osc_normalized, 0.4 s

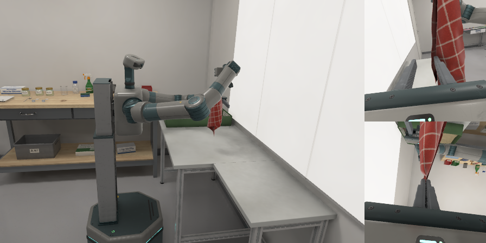R 627 -113 1325, 9 96 -27, -100 9 0, 2. L 692 -82 1110, -1 -100 -9, -100 1 0, 49. Base. Camera 43 -1658 1536, 21 93 -31, 98 -21 4

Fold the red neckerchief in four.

[0.001, -0.002, -0.001, 0.000, 0.000, 0.000, 1.00, 0.013, -0.073, -0.019, 0.000, 0.000, 0.000, 0.23, 0.000, 0.000, 0.000]
